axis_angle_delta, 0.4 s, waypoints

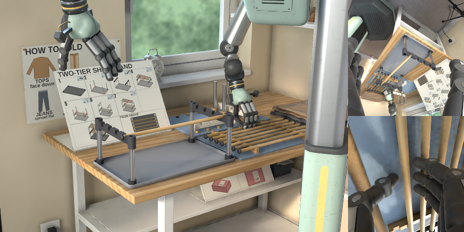R 196 -458 35, -29 23 -93, -73 57 37, 20, tips 0 -20 145, 23 17 147, 0 17 147, -23 18 146. L 461 361 405, -4 -26 -97, 99 -14 0, 126, tips 0 76 145, 23 -74 147, 0 -74 147, -23 -74 147. Base. Camera -114 1518 666, 28 -92 -29, -96 -29 1

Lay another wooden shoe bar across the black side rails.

right position: 0.0 0.0 0.0; rotation: -0.42 -0.91 0.03 0.1; gripper: 0.7; thumb: 0.0 0.6 0.0; index: 0.0 -0.8 0.0; middle: 0.0 -0.8 0.0; ring: 0.0 -0.8 0.0
left position: 0.0 0.0 0.0; rotation: 0.43 -0.11 -0.90 0.9
base: 0.0 0.0 0.0
